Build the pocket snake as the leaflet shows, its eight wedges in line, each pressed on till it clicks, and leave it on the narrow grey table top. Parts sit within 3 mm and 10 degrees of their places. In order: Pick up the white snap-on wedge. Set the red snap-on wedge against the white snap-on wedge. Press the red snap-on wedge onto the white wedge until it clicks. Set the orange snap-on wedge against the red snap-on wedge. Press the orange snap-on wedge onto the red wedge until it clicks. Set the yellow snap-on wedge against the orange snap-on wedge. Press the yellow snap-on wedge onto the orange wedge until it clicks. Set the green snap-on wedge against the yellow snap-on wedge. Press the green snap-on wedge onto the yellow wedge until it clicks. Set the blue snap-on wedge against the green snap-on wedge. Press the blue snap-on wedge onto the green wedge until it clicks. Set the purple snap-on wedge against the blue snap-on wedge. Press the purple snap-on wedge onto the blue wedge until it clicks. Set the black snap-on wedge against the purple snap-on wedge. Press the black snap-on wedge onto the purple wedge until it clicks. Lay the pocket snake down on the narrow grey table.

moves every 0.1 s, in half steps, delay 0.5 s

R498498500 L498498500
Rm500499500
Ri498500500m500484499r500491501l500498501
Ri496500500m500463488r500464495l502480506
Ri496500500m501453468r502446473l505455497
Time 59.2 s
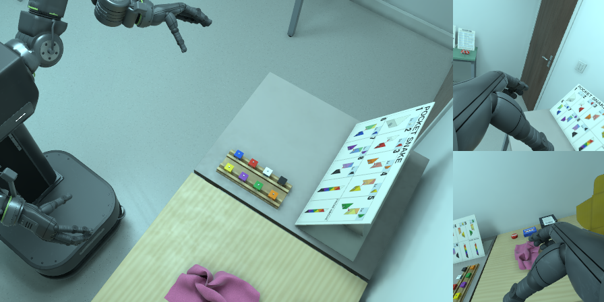C562 R430741339570555545556498417080t513490603i518589604m503590605r489590602l476588586e328741296 L491709442571555455444505417081t513510603i518411604m503411605r489410602l476412586e411689507

Ri497500500m502465463r502457456l506449473
Rl503468461
Rl502489471
Rm500499494l501499488
Rr500500496l501500495
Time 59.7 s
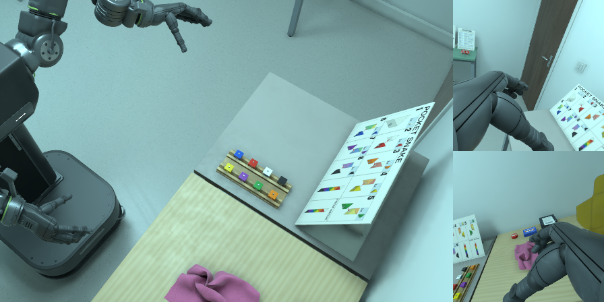C562 R430741339570555545556498417064t513490603i514589604m504545584r490542587l479554589e328741296 L492709442571555455444505417081t513510603i518411604m503411605r489410602l476412586e411689507

Rm500500497r500500498l500500498 Lm500501500
Rr500500498l500500499 Li498500500m500516499r500509501l500502501
Rr500500499l500500499 Li496500500m500537488r500536496l502520506
Li496500500m501547468r502554473l505545497
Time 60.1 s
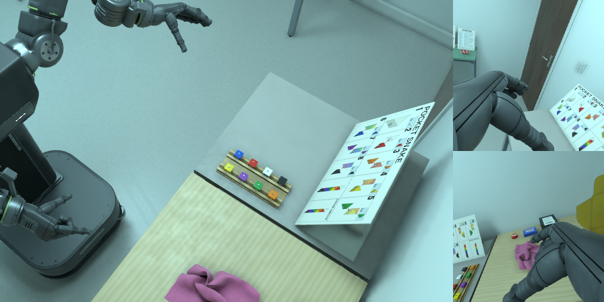C562 R430741339570555545556498417060t513489603i513589604m505537566r491533559l482532554e328741296 L492709442571555455444505417081t513510603i518411604m503411605r489410602l476412586e411689507

Li497500500m502535463r502544457l506551473
Lr502520462l503532461
Ll502510471
Lm500501494l501501488
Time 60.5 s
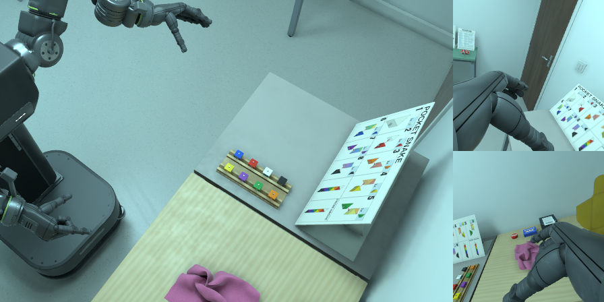C562 R430741339570555545556498417061t513489603i513589604m505537563r491533556l482532551e328741296 L492709442571555455444505417073t513510603i515411604m503438599r489434602l477425591e411689507

Lr500499496l501500495
R498496500 L496496501m500500497
R498486500e500486500 L496484501r500500498e500486500
R498470500e500470500 L496468501r500500499l500500499e502470500
